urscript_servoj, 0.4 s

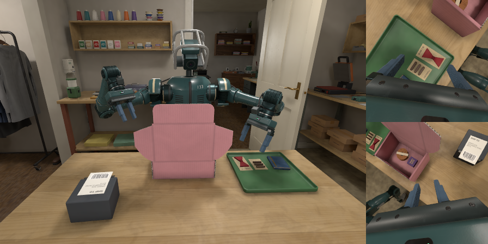R joints 66 56 -26 104 -91 102 -4, 480 -284 1057, 38 38 -84, 70 -71 -1, 36. L joints 74 50 -56 90 -89 92 -31, 530 237 949, 15 -36 -92, -93 -37 -1, 109. Torso joints 304. Base. Camera 1244 -84 1303, -94 4 -33, 4 100 0
servoj([1.1527, 0.9797, -0.4600, 1.8202, -1.5845, 1.7889, -0.0709]) # right
rq_move(172) # right
servoj([1.2962, 0.8707, -0.9705, 1.5691, -1.5524, 1.6052, -0.5432]) # left
rq_move(1) # left
set_torso([0.304])
set_base([0.000, 0.000, 0.0000])

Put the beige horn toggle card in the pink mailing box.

servoj([1.3042, 0.8622, -0.9804, 1.3917, -1.4936, 1.7171, -0.9778]) # left
set_base([0.000, 0.000, 0.0001])
